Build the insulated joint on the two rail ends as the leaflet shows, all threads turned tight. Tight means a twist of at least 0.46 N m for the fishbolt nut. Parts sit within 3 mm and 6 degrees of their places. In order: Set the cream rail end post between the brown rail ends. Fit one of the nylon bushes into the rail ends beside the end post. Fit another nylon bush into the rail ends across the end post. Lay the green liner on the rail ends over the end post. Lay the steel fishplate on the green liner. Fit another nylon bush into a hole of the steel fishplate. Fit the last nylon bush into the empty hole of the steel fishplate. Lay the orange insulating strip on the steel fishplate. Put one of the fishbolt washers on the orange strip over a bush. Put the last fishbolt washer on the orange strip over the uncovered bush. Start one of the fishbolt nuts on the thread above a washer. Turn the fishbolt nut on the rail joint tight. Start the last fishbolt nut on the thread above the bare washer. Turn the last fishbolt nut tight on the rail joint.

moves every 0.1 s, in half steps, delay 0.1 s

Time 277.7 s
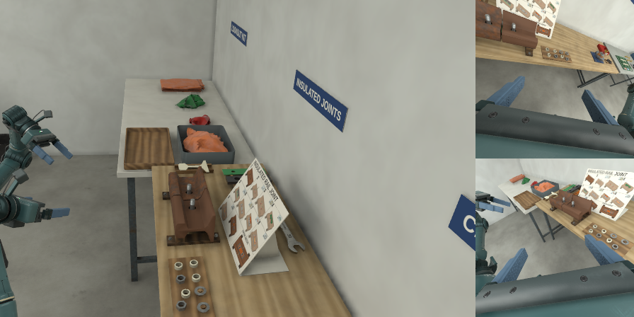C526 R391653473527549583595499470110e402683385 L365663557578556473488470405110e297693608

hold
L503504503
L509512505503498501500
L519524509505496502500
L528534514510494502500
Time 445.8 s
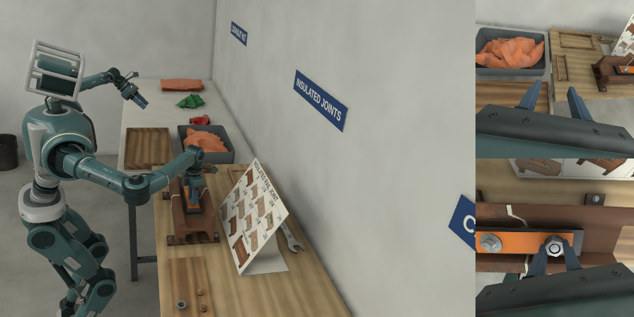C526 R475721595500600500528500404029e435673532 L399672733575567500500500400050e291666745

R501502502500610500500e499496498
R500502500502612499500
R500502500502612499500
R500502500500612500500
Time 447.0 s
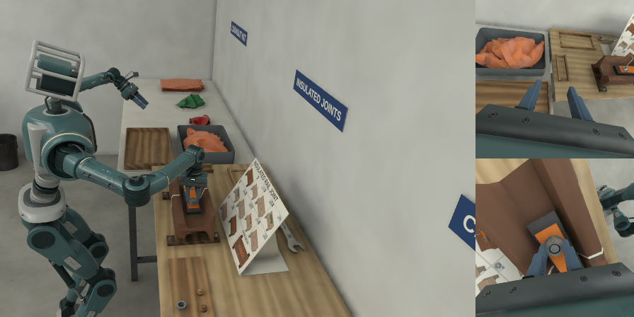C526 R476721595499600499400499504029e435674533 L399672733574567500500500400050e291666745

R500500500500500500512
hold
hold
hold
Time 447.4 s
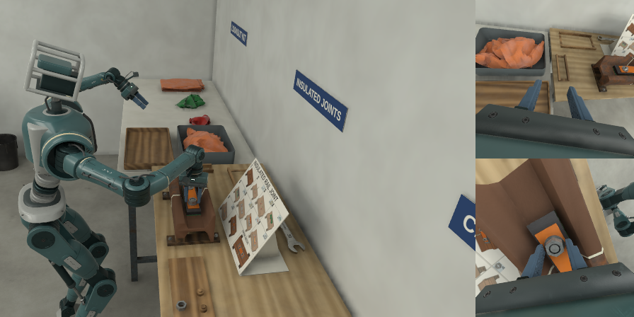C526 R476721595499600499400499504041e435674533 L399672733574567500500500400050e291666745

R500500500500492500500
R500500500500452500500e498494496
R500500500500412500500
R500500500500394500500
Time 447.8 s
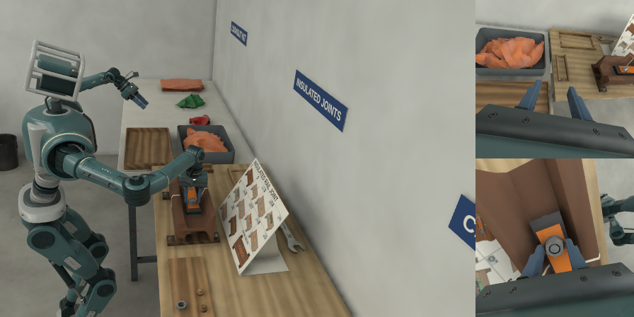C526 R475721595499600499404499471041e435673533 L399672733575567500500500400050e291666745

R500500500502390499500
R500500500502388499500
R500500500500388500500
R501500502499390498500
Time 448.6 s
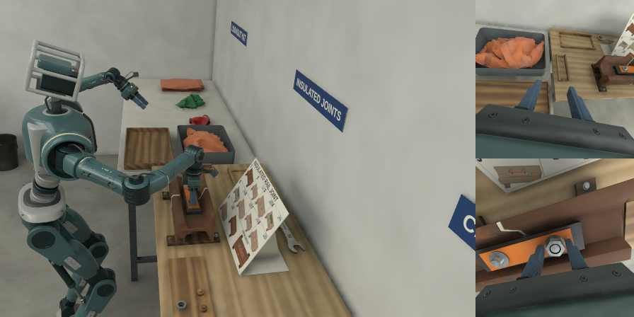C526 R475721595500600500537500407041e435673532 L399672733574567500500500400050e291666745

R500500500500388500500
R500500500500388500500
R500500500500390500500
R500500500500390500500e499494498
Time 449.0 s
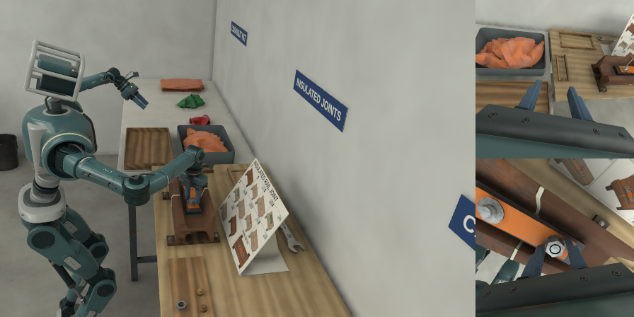C526 R475721595499600500594501465041e435673532 L399672733574567500500500400050e291666745

R500500500500390500500
R500500500500388500500
R500500500500388500500
R500500500500388500500
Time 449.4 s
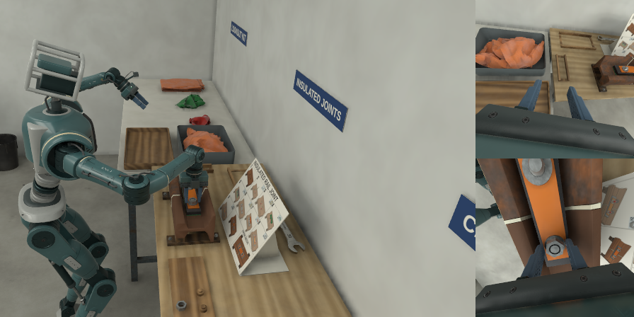C526 R476721595499600500589501546041e435672532 L399672733574567500500500400050e291666745

R500500500500388500500
R500500500500390500500
R500500500500390500500
R500500500500388500500e499494498
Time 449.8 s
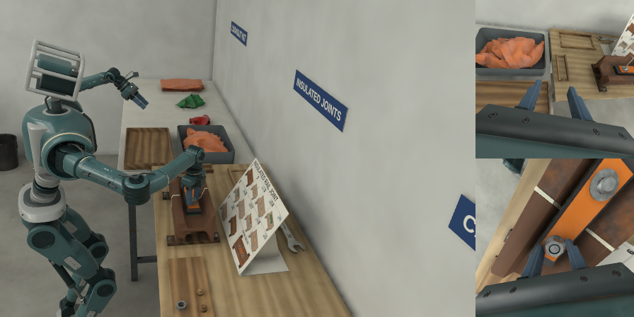C526 R475721595499600500526500597041e435672532 L399672733574567500500500400050e291666745

R500500500500392500500
R500500500500408500500
R500500500500428500500
R500500500500460500500
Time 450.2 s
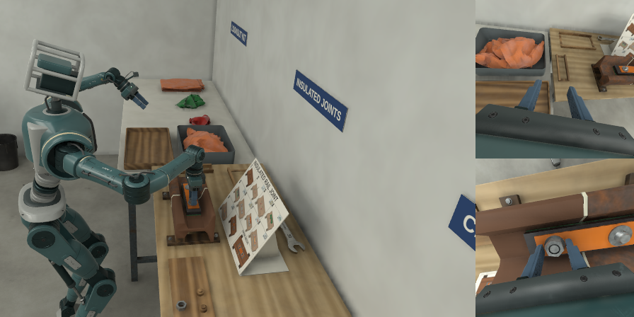C526 R475721595499600500459500591041e435672532 L399672733574567500500500400050e291666745

hold
R500500500500498500500
hold
hold
R500500500500500500476
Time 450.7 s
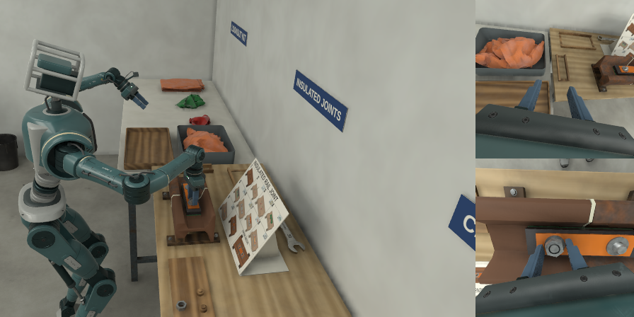C526 R475721595499600500453500588041e435672532 L399672733574567500500500400050e291666745

hold
hold
hold
R500500500500508500490
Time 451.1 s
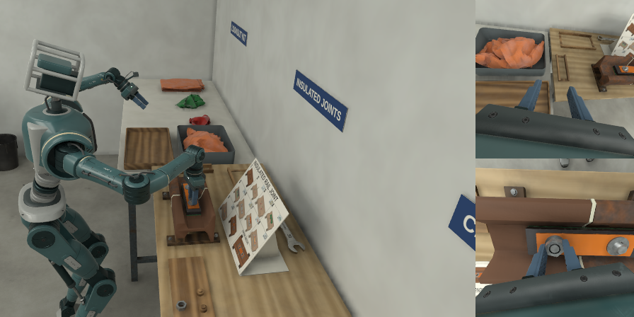C526 R476721595499600500453500588029e435672532 L399672733574567500500500400050e291666745

R500500500500546500490
R500500500500586500500
R498500501500602500500
R498500501500606500500e498498496
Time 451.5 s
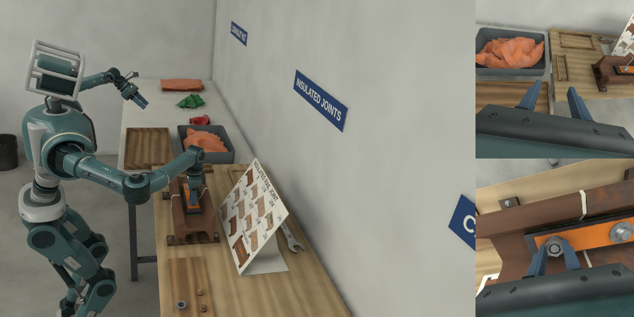C526 R476721595499600500494500600029e435672532 L399672733574567500500500400050e291666745

R498500501500608500500
R498500501500608500500
R498500501500608500500
R498500501500608500500
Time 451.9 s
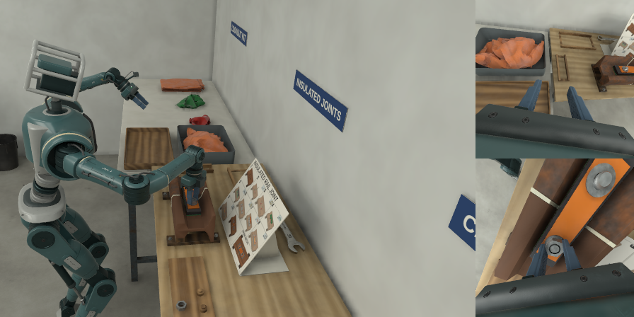C526 R476721595499600500568501574029e435672532 L399672733574567500500500400050e291666745

R498500501500608500500
R498500501500606500500e499498498
R500500500500608500500
R500500500501608502500
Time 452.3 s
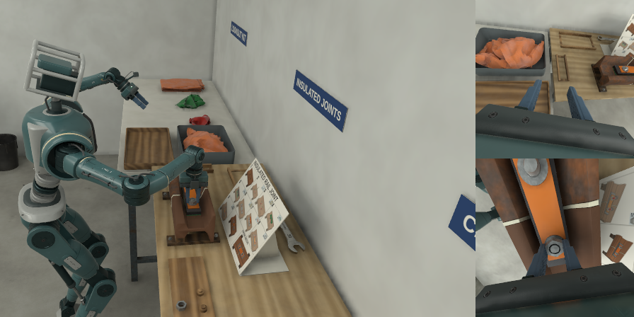C526 R476721595500600500600500502029e435672532 L399672733574567500500500400050e291666745

R501500502501608502500
R501502502501606502500
R501502502500608500500
R500502500500608500500e499496498
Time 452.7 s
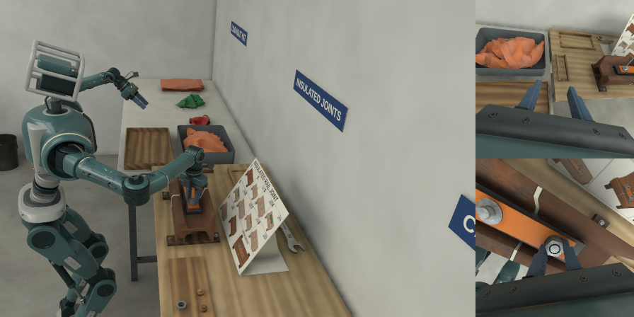C526 R476722595500600500571500430029e435673532 L399672733575567500500500400050e291666745

R500502500501608502500
R500502500500608500500
R500502500500608500500
R500502500502608499500
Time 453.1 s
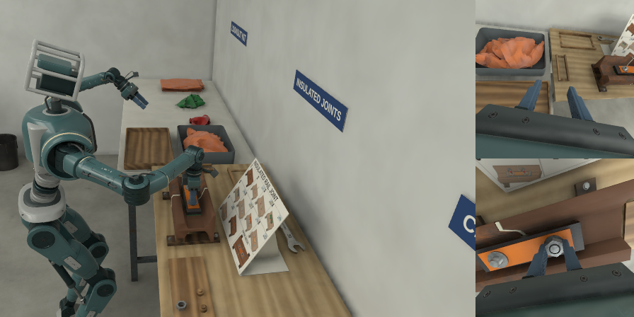C526 R475722595500600499499499400029e435673532 L399672733574567500500500400050e291666745

R500502500502608499500
R500502500502608499500
R500502500500608500500e499498498
R500502500500608500500
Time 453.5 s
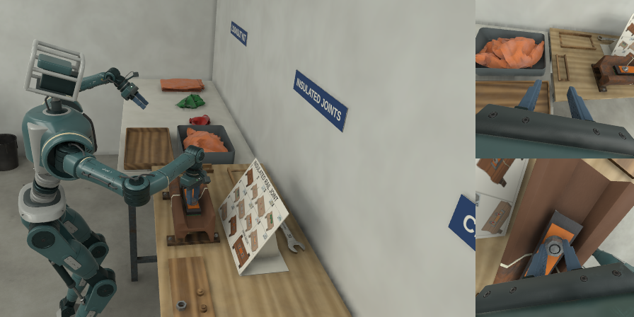C526 R475722595499600499427499431029e435673533 L399672733574567500500500400050e291666745

R500502500500608500500
R500502500500606500500
R500502500500592500500
R500502500500570500500
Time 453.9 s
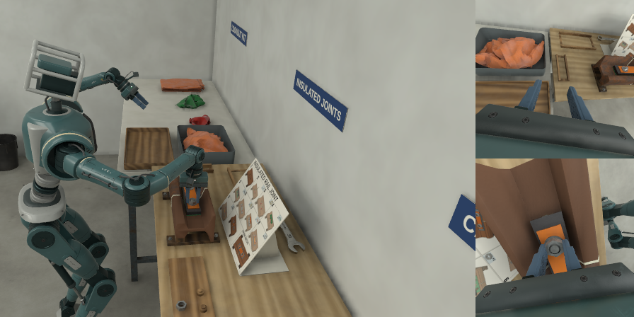C526 R476722595499600499400499502029e435674533 L399672733575567500500500400050e291666745

R500502500500542500500
hold
hold
hold
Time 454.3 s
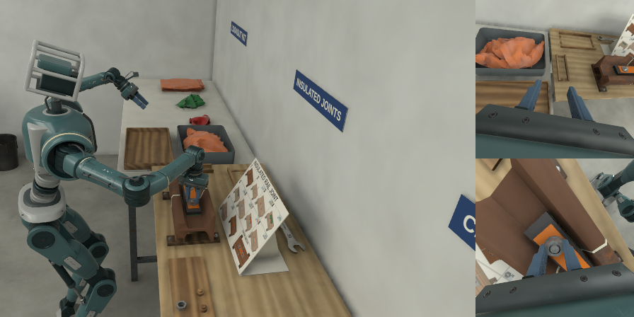C526 R476722595499600499403499525029e435674533 L399672733575567500500500400050e291666745

R500502500500504500512
hold
R500500500
hold
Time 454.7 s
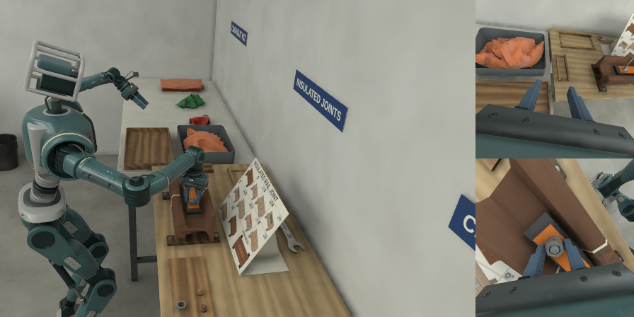C526 R475722595499600499404499526041e435674533 L399672733574567500500500400050e291666745

R500498500500478500500
R500500500500434500500
R500500500500404500500
R500500500502394499500e498494496
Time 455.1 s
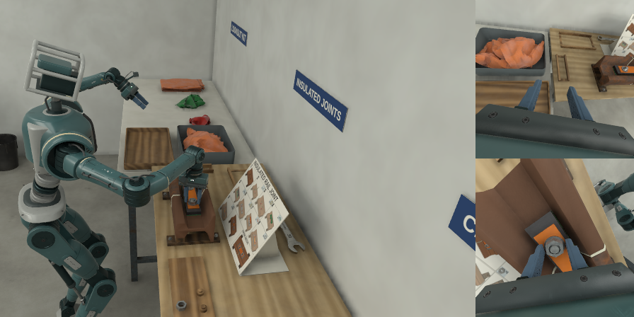C526 R475722595499600499400499495041e435674533 L399672733574567500500500400050e291666745

R500500500502402499500
R501500502499418498500
R500500500499444498500
R500500500500476500500
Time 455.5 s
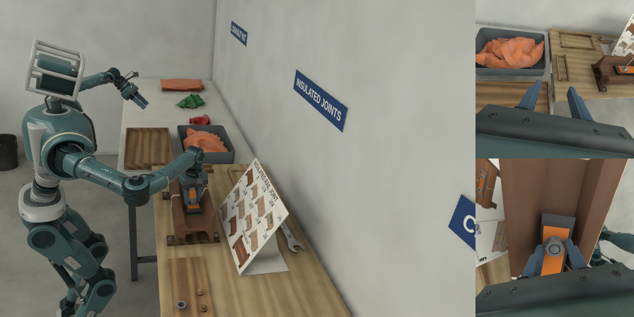C526 R475722595500600499425500434041e435673532 L399672733574567500500500400050e291666745

hold
R500500500500500500500
hold
R500500500500500500476
hold
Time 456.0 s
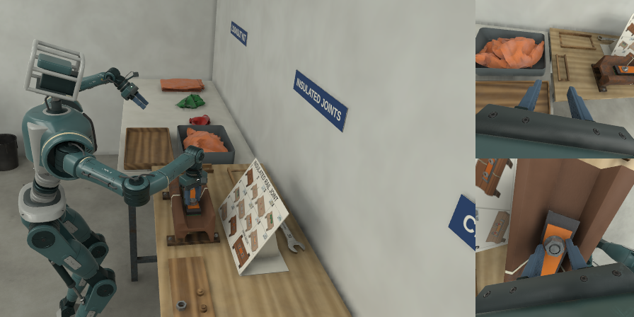C526 R475722595500600500429500430041e435673532 L399672733574567500500500400050e291666745

hold
hold
hold
hold
R500500500500512500500
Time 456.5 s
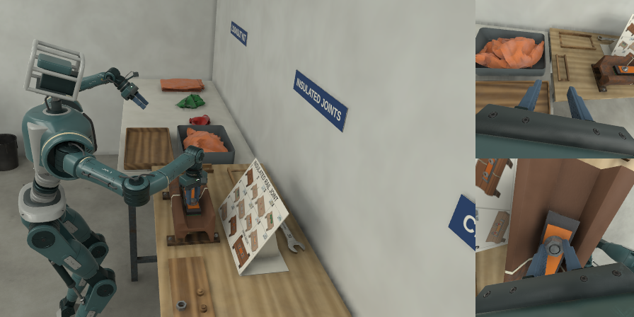C526 R475722595500600500429500430029e435673532 L399672733574567500500500400050e291666745

R500500500500530500500
R500500500500542500500
R500500500500540500500
R500500500500530500500
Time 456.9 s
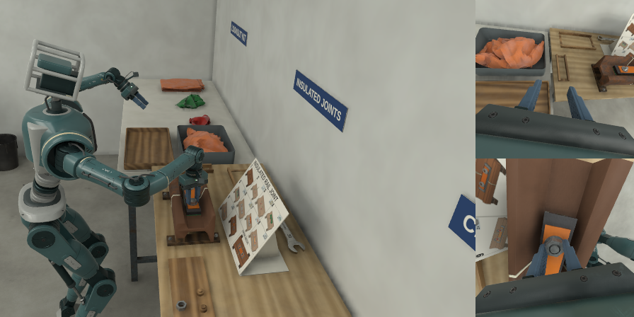C526 R475722595500600500417500443029e435674532 L399672733574567500500500400050e291666745

R500500500500518500500
hold
hold
R500500500500508500511
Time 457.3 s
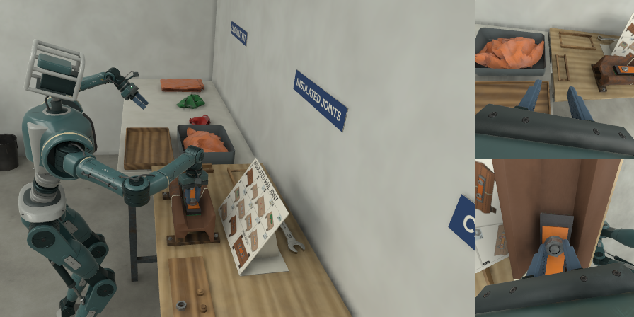C526 R475722595500600499414500449029e435674532 L399672733574567500500500400050e291666745

hold
hold
hold
hold
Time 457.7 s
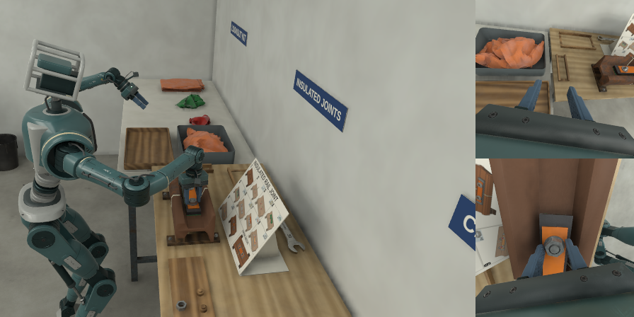C526 R475722595500600499412500452040e435674532 L399672733574567500500500400050e291666745

hold
R500484500
R502466499
R504450489500496496500
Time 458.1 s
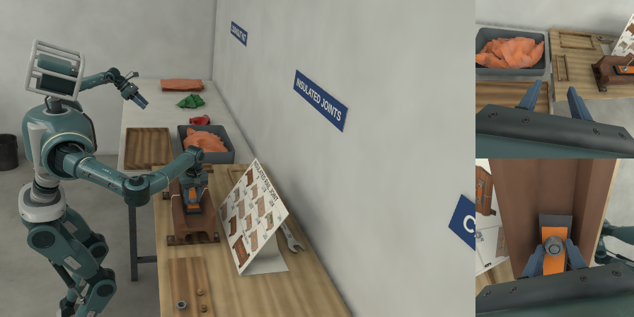C526 R476720595500600500412500452040e435673533 L399672733574567500500500400050e291666745

R511446475501492488500
R521458455502484479500
R530478436498478472504
R536494420496474467500
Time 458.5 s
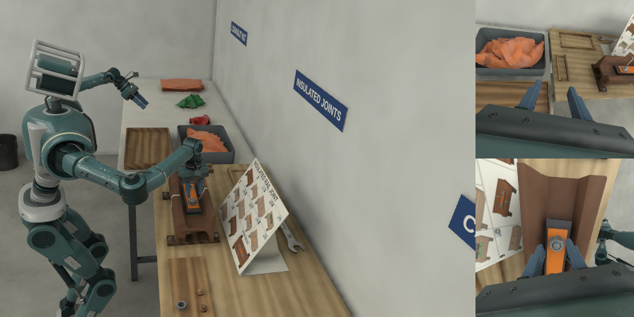C526 R479710588511599501417509445040e430670525 L399672733575567500500500400050e291666745

R538500410493472466500
R535500403488472468500
R530500396483472473500
R521504392480472481500
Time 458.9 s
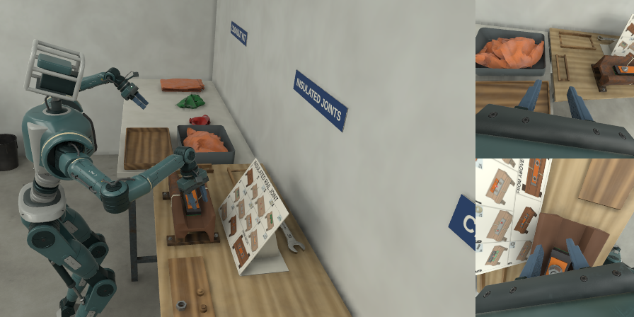C526 R487710568535594499435523428044e418669510 L399672733575567500500500400050e291666745

R513508389477474488500
R504514388476474496500
R498520389476476500500
R495524388476476505500
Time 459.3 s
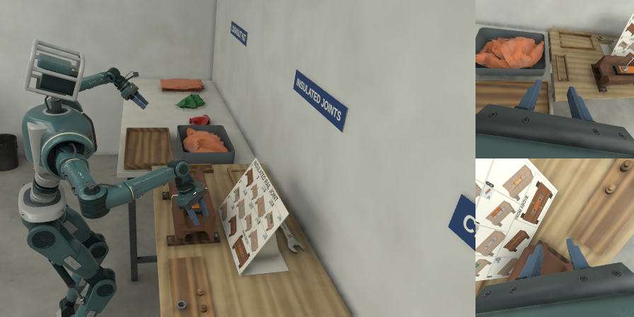C526 R489712544542590492452514413044e405667501 L399672733575567500500500400050e291666745

R498528389477474506500
R501530392477474506500e465498481
R501532392477474508500e472500486
R497534393482472513500e480500489
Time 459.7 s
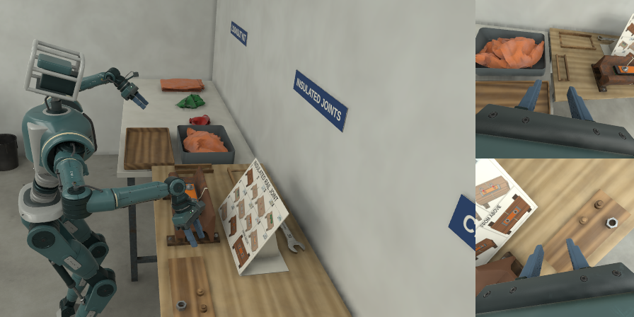C526 R489718520541590484470497405044e397666497 L399672733575567500500500400050e291667745

R494536395486470517500e489498494
R486536403491470524500e497500497
R481536414496468530500e508504503
R476536429502468532500
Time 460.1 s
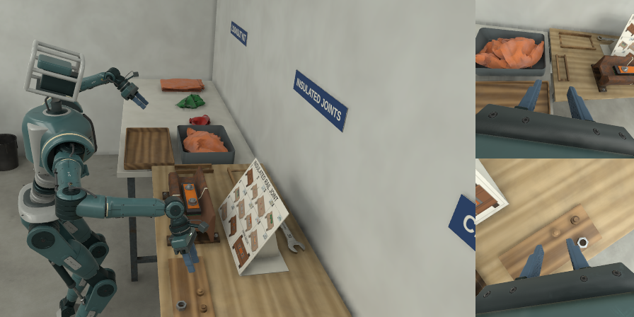C526 R486726498530594484493486401044e396666497 L399672733575567500500500400050e291666745

R475536441507470534500
R478534451512472532500
R482532460512474527500
R487528471509480520500
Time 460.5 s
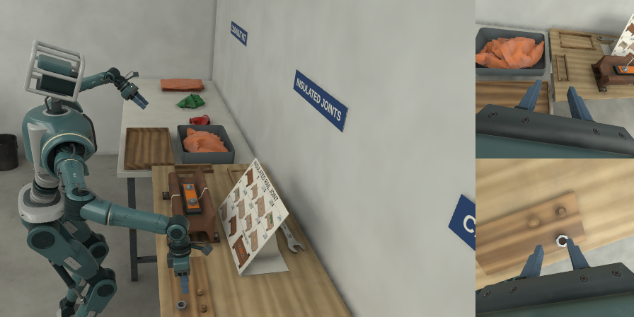C526 R482734486509599496517494402044e404669501 L399672733574567500500500400050e291666745

R492524482507488515500
R496518491
R499510498501498502500
hold
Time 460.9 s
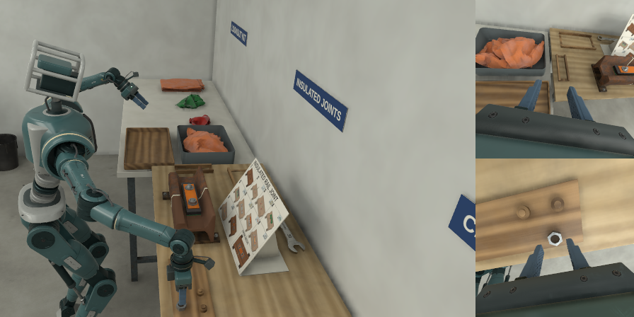C526 R480738482500600500525500403044e409671503 L399672733574567500500500400050e291666745

R500500500
hold
hold
R499508498
R501516497
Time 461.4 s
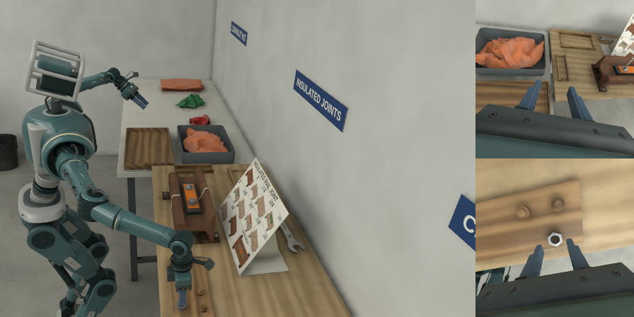C526 R480739482500600501525500403044e409671503 L399672733575567500500500400050e291666745

R502524499498500501500
R503530501
R503528501
R500524500
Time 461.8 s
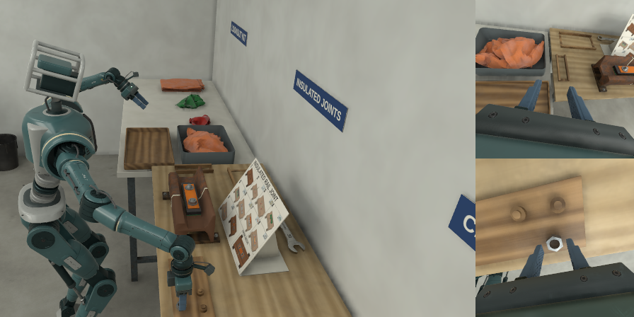C526 R480745482500600500525500403044e411672505 L399672733574567500500500400050e291666745

R499518498
R500512500
hold
hold
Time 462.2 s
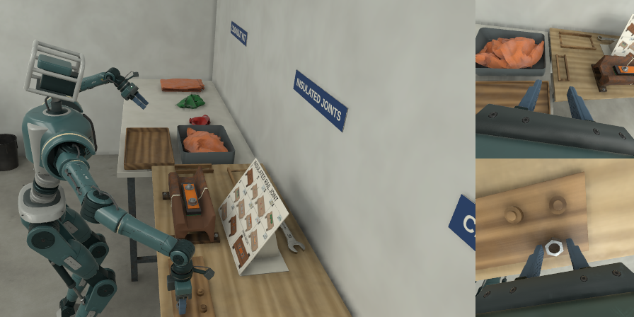C526 R480748482500600500525500403044e411673505 L399672733574567500500500400050e291666745

R500500500500500500473
hold
hold
hold
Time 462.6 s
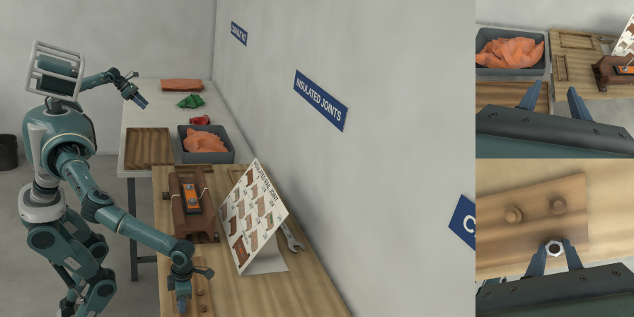C526 R480748482500600500525500403030e411673505 L399672733574567500500500400050e291666745

hold
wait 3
R500490500
R500478500499498498500
R499464503497494497500
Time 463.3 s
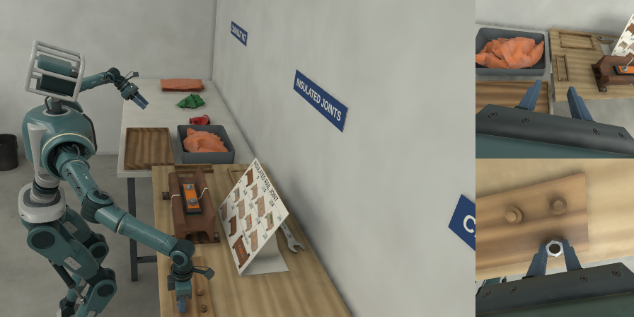C526 R480746482500600500525500403029e410672505 L399672733574567500500500400050e291666745

R497454508493488494500
R498456514488476488500
R496464520484466483500
R496470526480458481500
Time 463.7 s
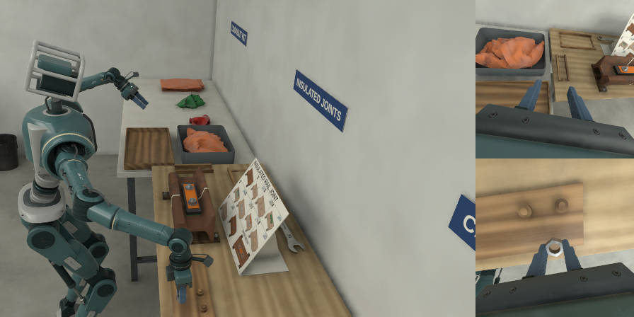C526 R480737484507599493538491408029e401668499 L399672733574567500500500400050e291666745

R501474530477456480500
R503476536476454480500
R505476540475454483500
R506474546471452485500e468496488
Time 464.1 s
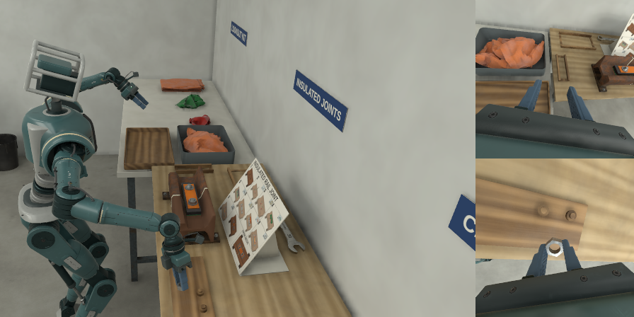C526 R480732491526595481563468429029e391664495 L399672733574567500500500400050e291666745

R506472552471452485500
R507470563470448487500
R504470575469446490500
R501468588471444494500
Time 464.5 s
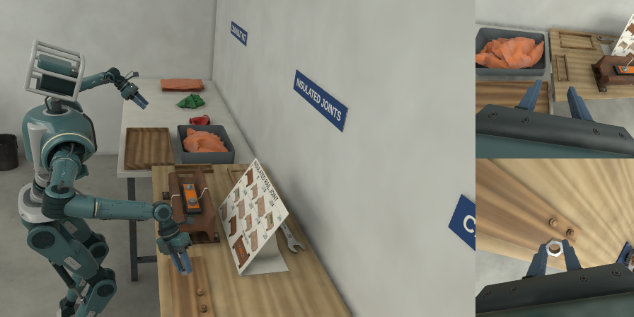C526 R481725504545586475579449466029e387663494 L399672733574567500500500400050e291666745

R497468598473442499500
R493468604475444503500
R491472605478448506500
R494472606481448507500
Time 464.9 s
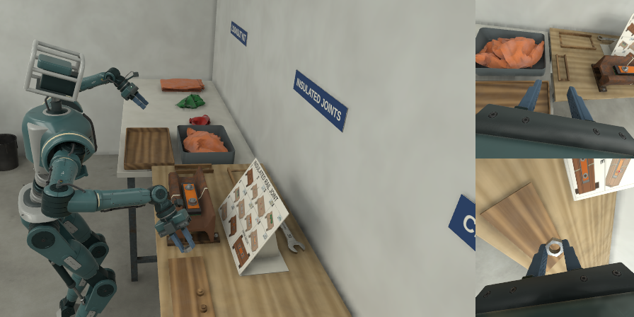C526 R480719525555581479583446512029e389663494 L399672733574567500500500400050e291666745

R494474608481448507500
R497474609483448506500
R500476610484450503500
R502482611484450503500
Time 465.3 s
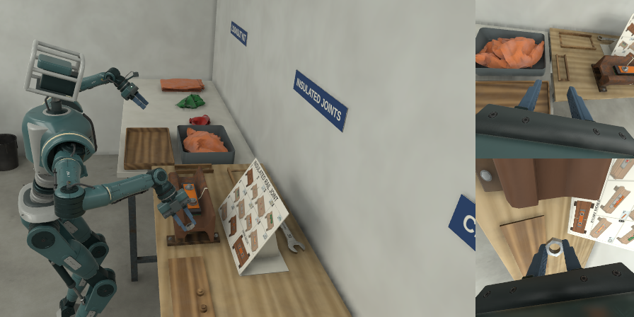C526 R479713549558581491573454550029e399666498 L399672733574567500500500400050e291666745

R504488610484450503500
R504492610484448503500
R502496611484448503500e567514546
R497498614484446507500e569508554
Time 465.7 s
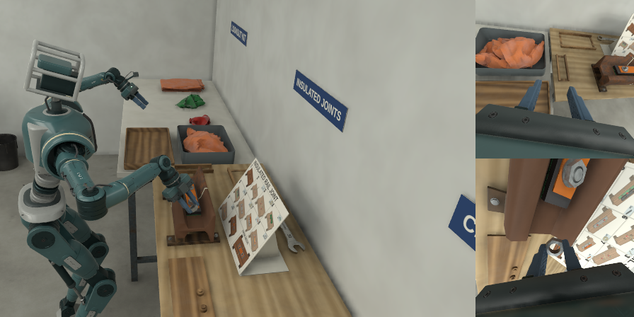C526 R480710573557582503548463579029e414670507 L399672733574567500500500400050e291666745

R492498612481444511500
R486500603481446515500
R482500594482448519500
R478500581481450522500
